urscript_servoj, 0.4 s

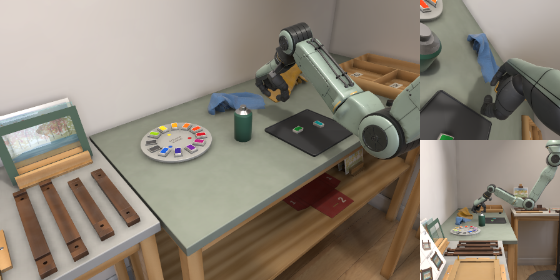R joints 22 22 96 -11 -81 -16, 648 -273 77, -12 -31 -94, 97 -25 -4, 17, tips 23 31 129, 23 82 131, 8 52 90, -13 48 80. Torso joints 622. Base. Camera 162 601 530, 57 -63 -53, -76 -65 -5
servoj([0.3807, 0.3918, 1.6764, -0.1935, -1.4125, -0.2801])
rq_move(218)
set_thumb([0.023, 0.031, 0.129])
set_index([0.023, 0.082, 0.131])
set_middle([0.008, 0.052, 0.090])
set_ring([-0.013, 0.048, 0.080])
set_torso([0.622])
set_base([0.000, 0.000, 0.0000])

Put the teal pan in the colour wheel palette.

servoj([0.4948, 0.2463, 1.8427, -0.2081, -1.4392, -0.2860])
rq_move(217)
